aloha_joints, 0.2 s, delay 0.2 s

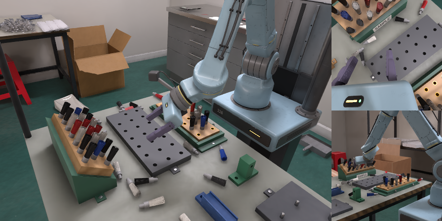R joints -16 29 2 121 -112 45 -57, 588 48 929, 64 -42 -64, -49 -87 7, 72. Torso joints 466. Base. Camera 879 525 1307, -49 -69 -53, -83 56 3
[-0.275, 0.506, 0.044, 2.116, -1.948, 0.779, -0.992, 1.00, 0.466, 0.000, 0.000, 0.000]

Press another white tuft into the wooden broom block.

[-0.106, 0.652, 0.089, 1.963, -2.145, 0.468, -0.917, 1.00, 0.466, 0.000, 0.000, 0.000]
